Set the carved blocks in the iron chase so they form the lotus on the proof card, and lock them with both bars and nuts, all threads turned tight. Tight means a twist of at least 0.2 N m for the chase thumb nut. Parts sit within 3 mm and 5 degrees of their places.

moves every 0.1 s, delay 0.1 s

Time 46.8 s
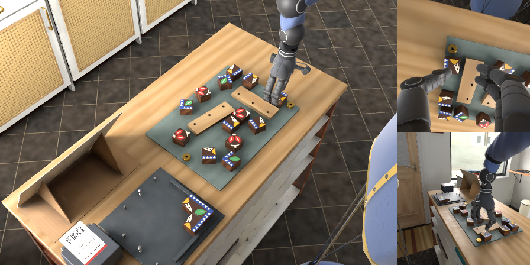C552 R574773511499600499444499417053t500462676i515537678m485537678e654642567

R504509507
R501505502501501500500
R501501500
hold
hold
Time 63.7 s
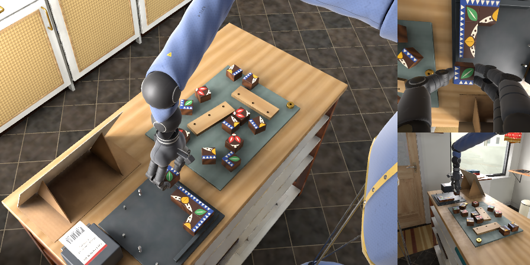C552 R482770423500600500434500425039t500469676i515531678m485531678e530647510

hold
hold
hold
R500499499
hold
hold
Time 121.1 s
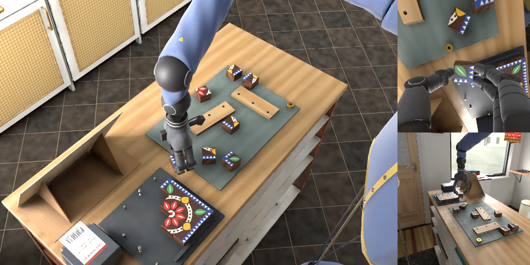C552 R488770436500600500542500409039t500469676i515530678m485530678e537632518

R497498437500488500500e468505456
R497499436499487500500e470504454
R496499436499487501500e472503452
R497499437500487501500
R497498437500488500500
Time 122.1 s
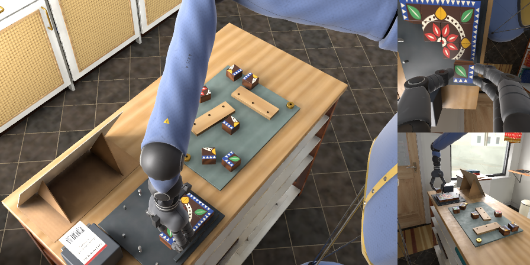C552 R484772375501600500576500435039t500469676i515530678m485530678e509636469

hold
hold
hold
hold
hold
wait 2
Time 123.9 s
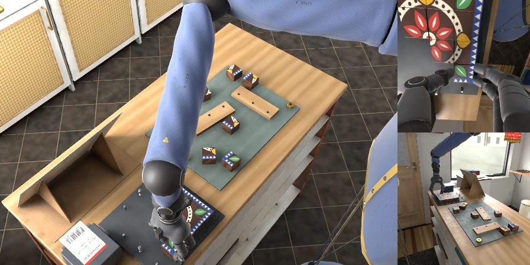C552 R485784374500600500576500435039t500469676i515530678m485530678e508646466

hold
R502500499t500512497i500490498m500490498
Rt500504499i500497499m500497499
Rt500499500i500501500m500501500
Rt500498500i500502500m500502500
Rt500498500i500504500m500504500
Rt500497500i500504500m500504500
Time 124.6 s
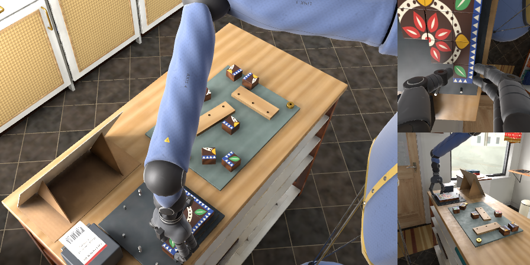C552 R486784374500600500576500435043t500466676i515531678m485531678e508646466

hold
Ri500502500m500502500
Rt500499500i500502500m500502500
Rt500499500
hold
Rt500499500
hold
R500497499
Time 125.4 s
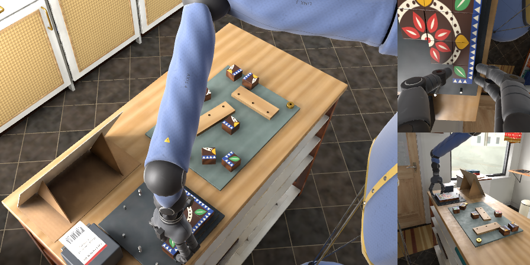C552 R486784374500600500576500435052t500462676i515536678m485536678e508646466

R499489499
R499480500
R502474504e503480507
R507474511e505479514
R512482526e510486528
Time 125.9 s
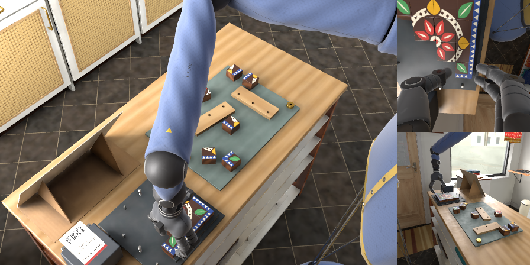C552 R486776376499600500576501436052t500462676i515536678m485537678e509641468

R516492539500501499500e514493538
R522501550500501499500e519499546
R523499555500501500500e524495553
R525500556e527496553
R525499555500501499500e529495550
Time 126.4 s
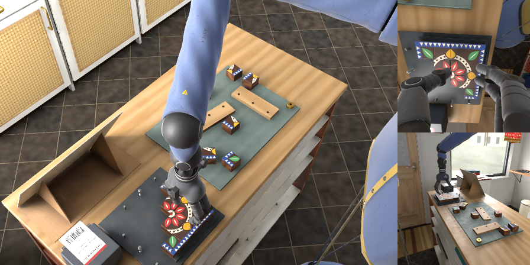C552 R496773400499600499576500434052t500462676i515536678m485537678e517635489

R525500554
R524498555501501500500
R524499556501502500500
R524499555e540496546
R525499555e544494546
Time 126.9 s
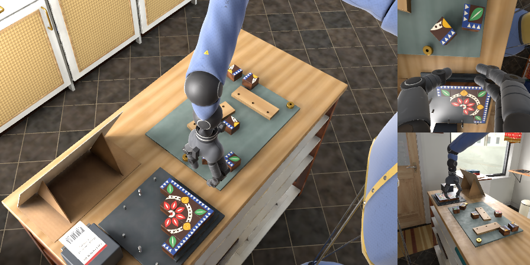C552 R509773430499600499574500433052t500462676i515536678m485537678e536633517

R525499554501501499500e546497544
R524499555e550497544
R524499556501501500500e554498542
R525499555e556499539
R525499554500501500500e557498535
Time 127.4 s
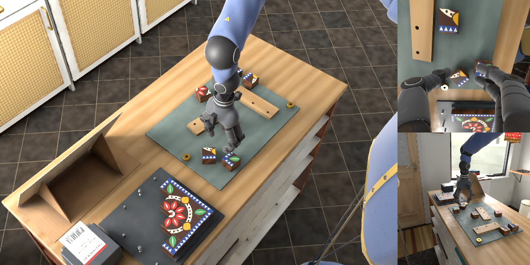C552 R522773461499600500573500432052t500462676i515536678m485537678e562630540

R522498551e555499530
R519500544501501499500e548504525
R513505529e535515518
R506509514501501500500e521522511
R503509505e513521507
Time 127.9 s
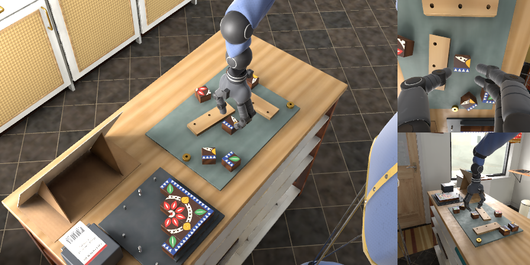C552 R532775483500600499572500431052t500462676i515536678m485537678e588632556

R501504501e508515504
Re506508503
R501499499
hold
hold
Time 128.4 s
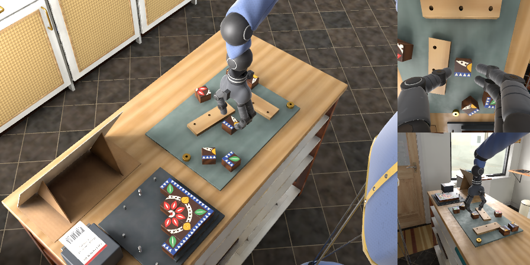C552 R532777485500600500572500430052t500462676i515536678m485537678e592638557

R500507499
R500515499
R501517499
R501513499
R501507499
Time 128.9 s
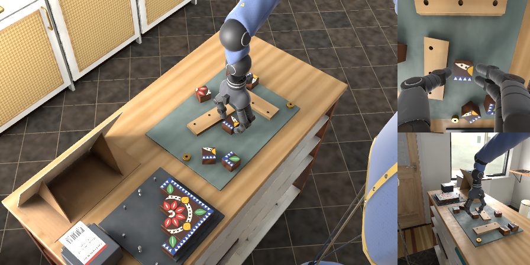C552 R532783485500600500572500430052t500462676i515536678m485537678e590642557

hold
hold
Rt500503500i500496500m500496500
Rt500504500
Rt500504500i500496500m500496500
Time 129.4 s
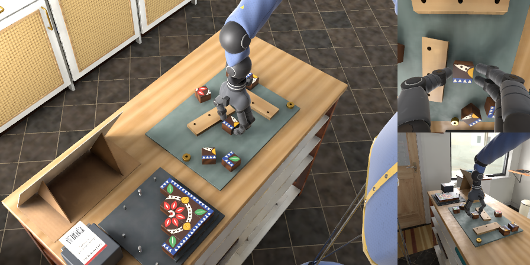C552 R532784485500600500572500430049t500463676i515535678m485535678e590643557

Rt500504500i500496500m500496500
Rt500502500i500499500m500498500
Rt500512497i500491498m500491498
Rt500523492i500483495m500483495
Rt500528489i500478493m500478493
Rt500525491i500480494m500480494
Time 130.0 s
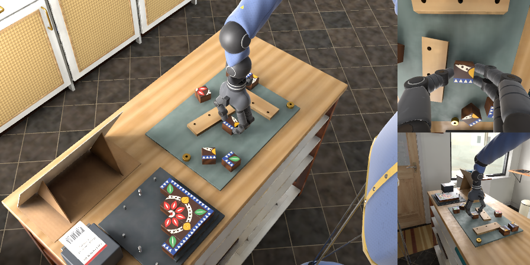C552 R532784485500600500572500430039t500469676i515531677m485531678e590643557

Rt500524492
Rt500522493
Rt500521493i500481495m500481495
Ri500482495m500482495
R501497498t500520494i500484496m500484496
R501488498t500519494
R500478499t500518494i500485496m500485496
R499468497500502500500t500518495e505483501
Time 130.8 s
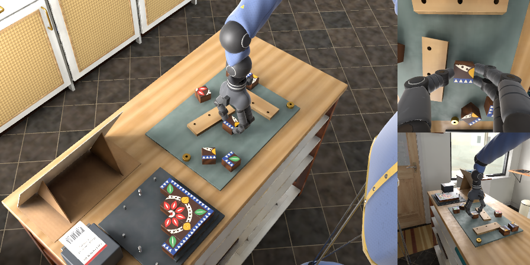C552 R532784485500600500572500430039t500469676i515530678m485530678e590642557

R496465493500504500500t500517495e501482499
R487473482500508500500i500486496m500486496e484487492
R478486472500514499500
R470496462500520499500t500516495
R465499455500524500500e448506472
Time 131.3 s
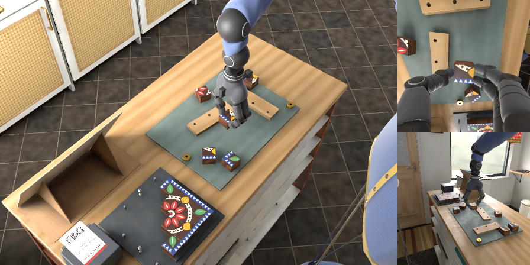C552 R527770478500600500562500422039t500469676i515530678m485530678e584635554

R462498452500526500500e446505468
R463498451500526500500e448506466
R463498451500526501500e452507466
R464499452500526501500e457509467
R463498452499526500500e458510463
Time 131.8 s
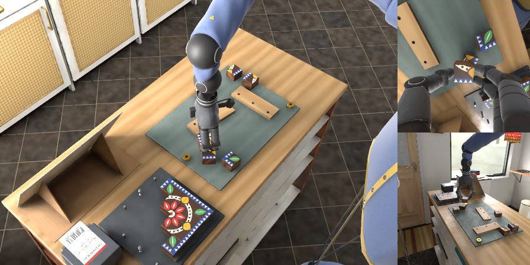C552 R507770454500600500520500402039t500469676i515530678m485530678e556637536

R463498452499526500500e461509463
R462498452500526501500
R463499453500525501500
R463499452500526501500
R464498453500526501500e469511458
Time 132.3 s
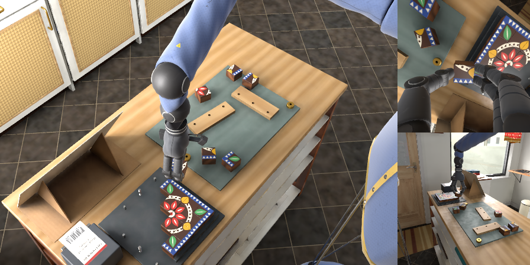C552 R486770428501600500471500404039t500469676i515530678m485530678e533642515

R468499458500522501500e473510461
R472500464500519501500e480509467
R482506475500513501500
R491511486500507501500
R498510495
